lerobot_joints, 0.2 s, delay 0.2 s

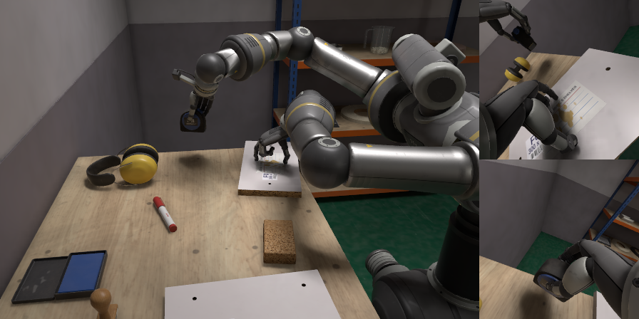R joints -24 147 58 78 -101 98 -39, 795 -303 1034, 33 -6 -94, -15 -99 1, 27, tips 13 19 105, 17 58 105, 3 58 105, -11 57 102, -23 55 92. L joints 127 -3 -88 103 56 -89 87, 577 -202 928, -1 -1 -100, -94 33 1, 47, tips 12 1 102, 13 -81 103, 5 -36 62, -9 -34 54, -18 -33 49. Torso joints 113. Camera 786 766 1430, -11 -88 -45, -99 12 0
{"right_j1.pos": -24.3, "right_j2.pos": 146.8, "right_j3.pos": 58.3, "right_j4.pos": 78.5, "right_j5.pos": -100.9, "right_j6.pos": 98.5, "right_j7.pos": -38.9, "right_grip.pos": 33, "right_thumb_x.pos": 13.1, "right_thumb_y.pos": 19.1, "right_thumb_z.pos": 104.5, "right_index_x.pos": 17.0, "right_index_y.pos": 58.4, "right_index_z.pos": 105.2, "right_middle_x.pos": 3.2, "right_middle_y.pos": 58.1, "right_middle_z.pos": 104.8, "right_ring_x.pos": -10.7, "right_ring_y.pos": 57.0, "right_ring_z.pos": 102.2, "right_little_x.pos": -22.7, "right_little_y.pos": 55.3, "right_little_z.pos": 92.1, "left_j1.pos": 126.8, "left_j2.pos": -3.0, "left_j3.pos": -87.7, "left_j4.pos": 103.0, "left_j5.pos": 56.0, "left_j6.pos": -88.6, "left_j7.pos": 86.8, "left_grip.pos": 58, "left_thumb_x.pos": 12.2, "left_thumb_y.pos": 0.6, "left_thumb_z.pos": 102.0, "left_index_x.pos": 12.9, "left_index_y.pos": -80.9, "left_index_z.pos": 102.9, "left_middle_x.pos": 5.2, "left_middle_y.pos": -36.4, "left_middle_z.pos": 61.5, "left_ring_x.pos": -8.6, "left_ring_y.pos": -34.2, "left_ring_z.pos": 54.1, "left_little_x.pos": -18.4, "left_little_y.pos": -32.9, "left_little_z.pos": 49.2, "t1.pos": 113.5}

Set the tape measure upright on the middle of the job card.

{"right_j1.pos": -24.1, "right_j2.pos": 146.7, "right_j3.pos": 58.3, "right_j4.pos": 78.7, "right_j5.pos": -100.9, "right_j6.pos": 98.6, "right_j7.pos": -38.8, "right_grip.pos": 14, "right_thumb_x.pos": 14.0, "right_thumb_y.pos": 47.1, "right_thumb_z.pos": 94.5, "right_index_x.pos": 17.0, "right_index_y.pos": 43.4, "right_index_z.pos": 101.2, "right_middle_x.pos": 4.1, "right_middle_y.pos": 53.0, "right_middle_z.pos": 103.6, "right_ring_x.pos": -10.5, "right_ring_y.pos": 53.6, "right_ring_z.pos": 101.4, "right_little_x.pos": -22.2, "right_little_y.pos": 53.0, "right_little_z.pos": 91.8, "left_j1.pos": 132.0, "left_j2.pos": -1.2, "left_j3.pos": -86.5, "left_j4.pos": 104.2, "left_j5.pos": 61.4, "left_j6.pos": -88.4, "left_j7.pos": 86.7, "left_grip.pos": 58, "left_thumb_x.pos": 12.3, "left_thumb_y.pos": 0.0, "left_thumb_z.pos": 101.8, "left_index_x.pos": 12.9, "left_index_y.pos": -80.0, "left_index_z.pos": 103.6, "left_middle_x.pos": 5.2, "left_middle_y.pos": -36.5, "left_middle_z.pos": 61.3, "left_ring_x.pos": -8.6, "left_ring_y.pos": -34.2, "left_ring_z.pos": 55.0, "left_little_x.pos": -18.1, "left_little_y.pos": -33.3, "left_little_z.pos": 48.9, "t1.pos": 113.4}
